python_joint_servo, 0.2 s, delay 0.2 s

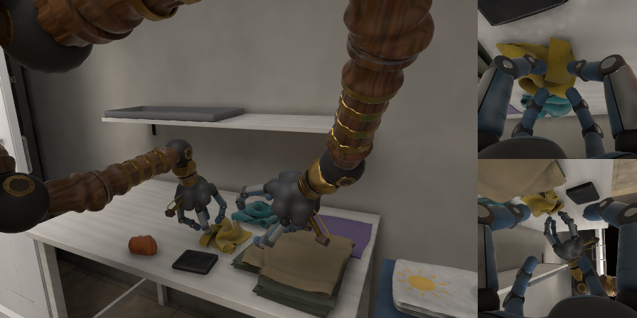R joints 92 103 -136 116 -13 32 18, 455 -428 199, 32 70 -64, -45 71 54, 110, tips 0 -65 179, 64 0 179, 0 65 179, -65 0 179. L joints 79 -50 -88 100 -48 -72 -51, 576 -166 77, 37 -4 -93, -55 79 -26, 47, tips 0 33 179, 34 0 179, 0 -34 179, -34 0 179. Torso joints 434. Base. Camera -229 -728 545, 85 46 -25, 47 -88 -3
right.servo_j([1.613, 1.790, -2.379, 2.020, -0.227, 0.552, 0.312])
right.gripper.move(0.110)
right.move_thumb(0.000, -0.065, 0.179)
right.move_index(0.064, 0.000, 0.179)
right.move_middle(0.000, 0.065, 0.179)
right.move_ring(-0.065, 0.000, 0.179)
left.servo_j([1.381, -0.881, -1.529, 1.741, -0.846, -1.263, -0.898])
left.gripper.move(0.047)
left.move_thumb(0.000, 0.033, 0.179)
left.move_index(0.034, 0.000, 0.179)
left.move_middle(0.000, -0.034, 0.179)
left.move_ring(-0.034, 0.000, 0.179)
torso.move(0.434)
base.move(0.000, 0.000, 0.000)

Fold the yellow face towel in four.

right.servo_j([1.609, 1.789, -2.379, 2.010, -0.228, 0.564, 0.310])
right.move_middle(0.000, 0.065, 0.178)
right.move_ring(-0.065, 0.000, 0.178)
left.servo_j([1.381, -0.863, -1.516, 1.699, -0.827, -1.229, -0.873])
left.move_thumb(0.000, 0.034, 0.179)
left.move_middle(0.000, -0.033, 0.180)
